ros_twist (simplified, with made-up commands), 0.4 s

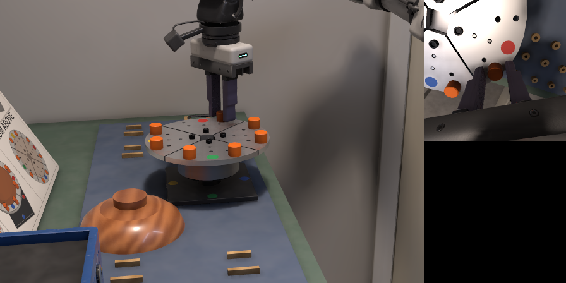R 639 -91 111, 0 0 -100, 67 -75 0, 28. Camera 589 959 446, 6 -94 -35, -100 -6 -3

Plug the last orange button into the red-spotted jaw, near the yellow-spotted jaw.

twist: {linear: {x: 0.002, y: -0.005, z: 0.032}, angular: {x: 0.00, y: -0.01, z: 0.00}}
gripper: {position: 0.032}
